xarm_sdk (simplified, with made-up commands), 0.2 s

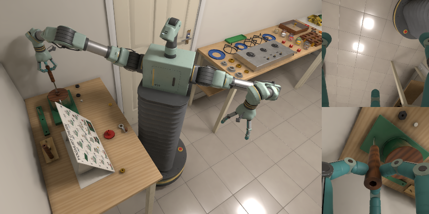R 110 -770 253, 0 0 -100, 68 73 0, 18, tips 0 -20 132, 13 8 132, -14 8 132. L 241 440 286, 1 0 -100, 0 -100 0, 142, tips 0 82 147, 71 -41 147, -71 -41 147. Base. Camera 994 133 1113, -67 -11 -73, -23 97 7
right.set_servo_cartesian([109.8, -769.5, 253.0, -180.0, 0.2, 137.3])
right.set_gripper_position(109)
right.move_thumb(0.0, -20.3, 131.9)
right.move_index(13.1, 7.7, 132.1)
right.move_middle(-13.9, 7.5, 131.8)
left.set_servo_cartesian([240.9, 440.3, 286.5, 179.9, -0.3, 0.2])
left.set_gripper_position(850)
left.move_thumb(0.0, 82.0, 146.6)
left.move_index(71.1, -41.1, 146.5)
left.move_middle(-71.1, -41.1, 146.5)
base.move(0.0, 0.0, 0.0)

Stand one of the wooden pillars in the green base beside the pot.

right.set_servo_cartesian([110.0, -769.7, 236.3, -179.9, 0.2, 137.3])
right.set_gripper_position(21)
right.move_thumb(0.0, -10.0, 124.9)
right.move_index(-2.2, -1.2, 119.9)
right.move_middle(-0.6, -1.2, 121.8)
left.set_servo_cartesian([240.9, 440.5, 286.4, 179.9, -0.3, 0.2])
base.move(0.1, 0.0, 0.0)
